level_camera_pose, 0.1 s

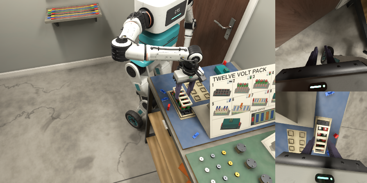R 234 726 631, 0 100 1, -97 0 -26, 52. L 422 1303 1338, 0 100 0, -13 0 -99, 30. Base. Camera 1672, 0 74 67, 100 0 0
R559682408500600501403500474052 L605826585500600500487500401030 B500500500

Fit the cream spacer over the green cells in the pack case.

R558682408500600502403500474042
